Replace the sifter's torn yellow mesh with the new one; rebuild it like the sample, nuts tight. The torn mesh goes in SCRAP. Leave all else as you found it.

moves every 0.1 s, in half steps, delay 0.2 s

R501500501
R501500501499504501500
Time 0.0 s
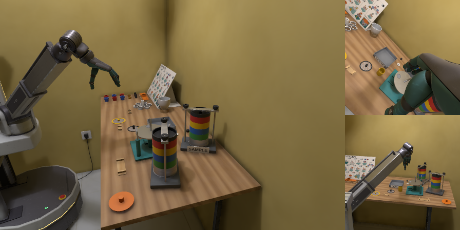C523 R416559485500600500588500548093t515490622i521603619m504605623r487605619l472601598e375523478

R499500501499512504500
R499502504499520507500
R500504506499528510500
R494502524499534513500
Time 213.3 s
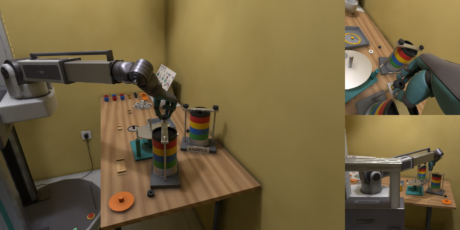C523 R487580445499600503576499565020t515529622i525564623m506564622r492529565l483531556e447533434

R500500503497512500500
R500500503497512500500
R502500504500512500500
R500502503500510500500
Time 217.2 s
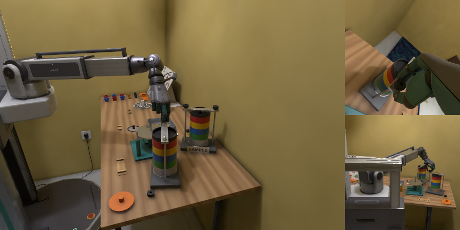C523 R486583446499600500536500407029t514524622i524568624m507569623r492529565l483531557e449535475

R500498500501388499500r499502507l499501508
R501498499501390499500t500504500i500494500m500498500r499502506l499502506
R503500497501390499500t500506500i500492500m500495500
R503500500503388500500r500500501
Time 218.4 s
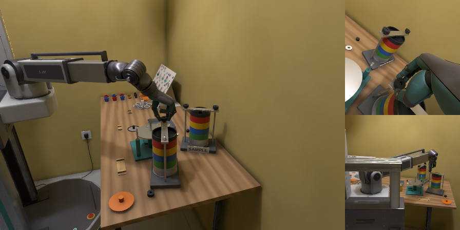C523 R486583445499600500598501518020t513530622i525564623m506565622r491530576l482532567e437535447

R503498503499610499500r500499496l501499496
R503498503497612500500r500499496l500499496
R503498503497612500500r500499496l501500496
R503496503497612500500r500499496
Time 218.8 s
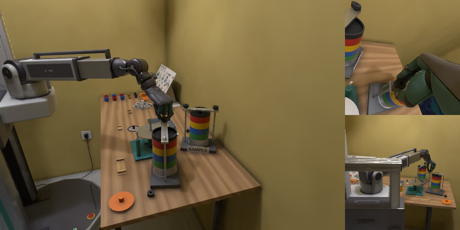C523 R486583445500600501580501440019t513530622i524564623m506565622r491529572l483531562e438535466

R504496501499612501500r500499496l500500498
R504498501499612501500t503513496i499491498m500495498l500500499
R504498501499612501500t501504499i500498500m500499500r500500501l500500501
R504496501500602503500t501500500i500501500m500501500
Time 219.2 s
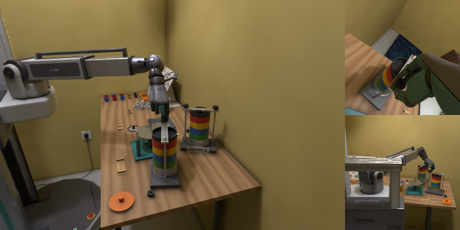C523 R486583445501600501509500400019t513530622i524564623m505564622r492528568l484531558e455535477

R504496501500562503500t501499500r500501502
R503498503500522503500i499501500m500500499
R500500503500504503500t501499500i500502500m500500499
Rt501497500i500504500m500503500
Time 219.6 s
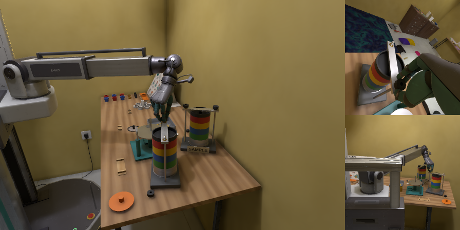C523 R487583445501600499445500416022t513528622i524565623m505567623r492528569l484531559e474535475

Rt501496500i500507499m500505500r500501503l500500504
Ri500505499l499500506
R501500501501476501500t501498500i500502500r500501503l499500504
R500500503501432501500m501500500r500501503l499501508
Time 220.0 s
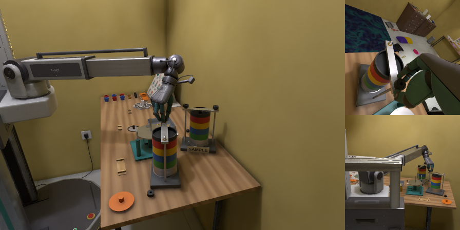C523 R487583446500600499444500417028t514526622i524569623m505569622r492529570l484531559e475535475

R499498504501400501500r500501503
R499498504500390500500r500501503
R499498501499388499500r500501503
R499498501500388497500l500501502
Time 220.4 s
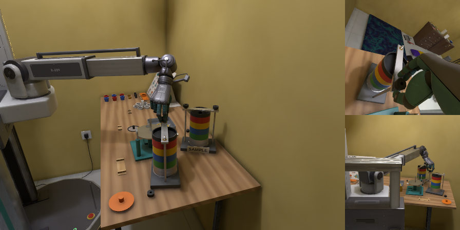C523 R487583446499600501483501401032t515524622i524571623m506571622r492530575l482531567e464535477

R499500501501388499500
R500500500501388499500
R501498499501388499500
R500498497501390499500
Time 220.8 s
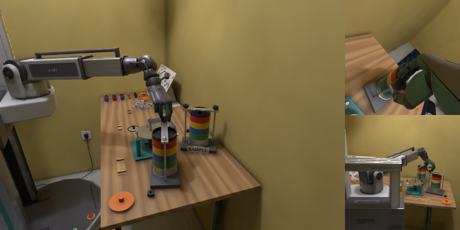C523 R486583446498600500562501421032t515524622i524571623m506571622r492531578l482532570e443535471

R500498497501390499500t500504500i500494500m500498501
R501498499501388499500t500505500i500492500m500496501
R503498500504388498500t500505500
R503498500504388498500t500504500m500494500
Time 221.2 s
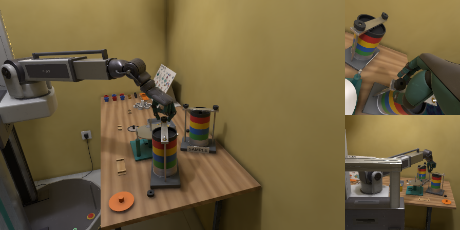C523 R486583446498600499600502492031t515525622i524570623m506571622r492531578l482532570e436535454

Rt500502499i499496499m500498499
R503500500503524500500t501509497i499494499m500496498r500499497l501500499
R500500503501588501500t501516494i498490498m499494497r500499496l501499496
R500498503500610500500t501518494i498490498m499493498l502499496
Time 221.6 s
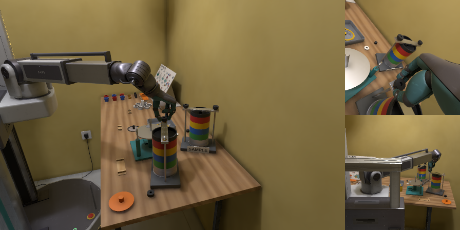C523 R486583445500600499581500558022t516528622i524565623m506566623r492531578l482532570e444535438

R502498504499612499500t502517494i498488497m500492497r500499496l502499496
R501498501497612500500r500499496l502500496
R501498501497610500500t504517494r500499496l501499496
R502498504496610499500r500499496l501499496
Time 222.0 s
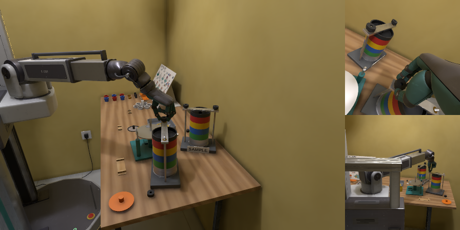C523 R486583446499600501599501489019t513530621i524563623m506565622r492530574l483531566e436535454

R502498504497612500500r500499496l500499496
R503498503497612500500r500499496
R503498503497612500500m499492497r500499496
R503498503499614501500t504517494r500499496l501501499
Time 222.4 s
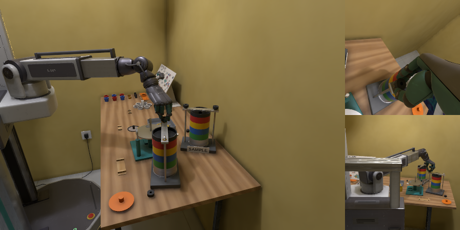C523 R486583446500600501559501419019t514530621i525564623m507566622r492529570l484530561e443535471

R503498503500612503500t502508498i499494499m500496499r500500499
R503498503500612503500t500499500i500499500m501500500r500501502l500500501
R503496503499564504500i500501500m501501500
R502498504499474504500t500499500r500500501
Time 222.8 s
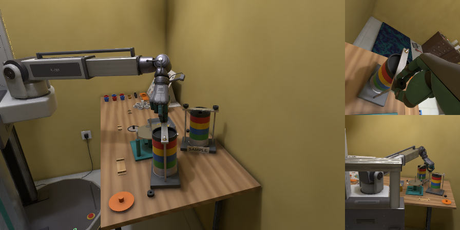C523 R486583446501600501481501402019t514530621i525564623m506566622r492528567l484530558e463535477

R499498504500412503500i500501500m500500499
R499498504501392501500t500499500i500501500m500500499
R500500503500388500500t500496500i500504500m500503500
R501500501500386500500i500503499m500504500
